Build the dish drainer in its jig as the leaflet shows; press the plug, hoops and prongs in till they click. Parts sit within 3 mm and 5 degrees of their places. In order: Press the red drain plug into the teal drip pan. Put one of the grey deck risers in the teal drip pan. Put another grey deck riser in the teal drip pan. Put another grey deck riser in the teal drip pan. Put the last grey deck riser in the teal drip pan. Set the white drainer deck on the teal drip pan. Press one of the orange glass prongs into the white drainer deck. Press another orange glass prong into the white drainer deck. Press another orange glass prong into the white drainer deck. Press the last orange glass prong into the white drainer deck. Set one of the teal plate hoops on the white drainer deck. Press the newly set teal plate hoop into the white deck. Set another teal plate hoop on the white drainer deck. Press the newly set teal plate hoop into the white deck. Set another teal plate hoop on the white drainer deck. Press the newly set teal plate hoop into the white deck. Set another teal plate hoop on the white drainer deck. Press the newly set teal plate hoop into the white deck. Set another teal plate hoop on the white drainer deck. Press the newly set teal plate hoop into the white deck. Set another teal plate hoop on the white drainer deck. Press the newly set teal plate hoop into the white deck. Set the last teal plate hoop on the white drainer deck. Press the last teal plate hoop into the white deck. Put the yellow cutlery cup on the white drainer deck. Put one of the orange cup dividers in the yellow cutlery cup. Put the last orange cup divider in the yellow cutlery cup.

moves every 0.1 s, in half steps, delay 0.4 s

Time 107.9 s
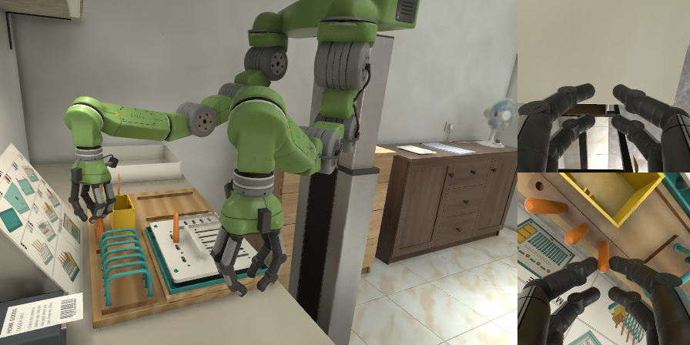C516 R400596454500600500595500469010t518487647i518513647m482511646r482489646e456537509 L502579370500600500589500545017t518516646i518483647m482483647r482517647e535539437

Rt500509497i500487495m500488494r500512494
Rt500518492i500474487m500476486r500525485
Rt500524487i500466480m500467478r500533477
Rm500469479
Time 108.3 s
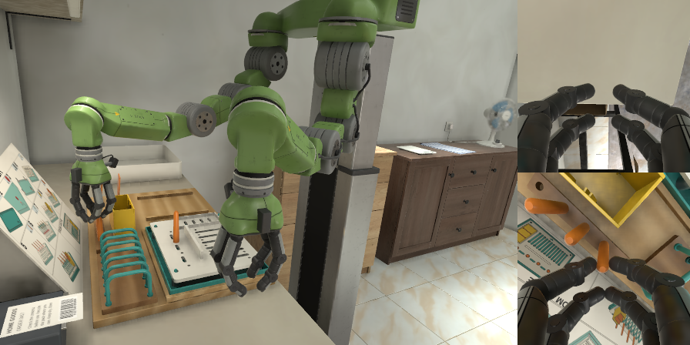C516 R400596454500600500595500469011t518486646i518513646m482508647r482494647e456537509 L502579370500600500589500545017t518516646i518483647m482483647r482517647e535539437

Rm500469479
Ri500468481
R503496504
R503484504
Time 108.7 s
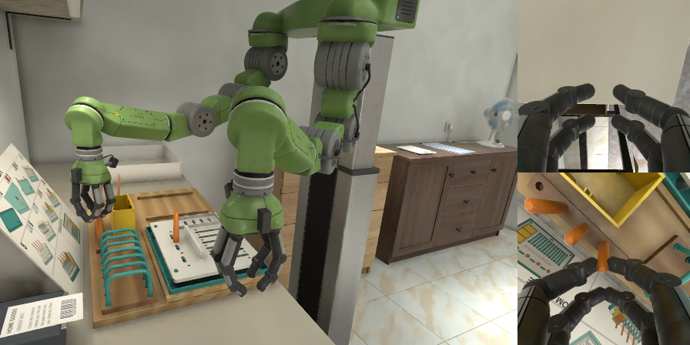C516 R400596454500600500595500469005t518489646i518510645m482505645r482496646e456537509 L502579370500600500589500545017t518516646i518483647m482483647r482517647e535539437

R501472504
R500476502
R500488502
hold
hold
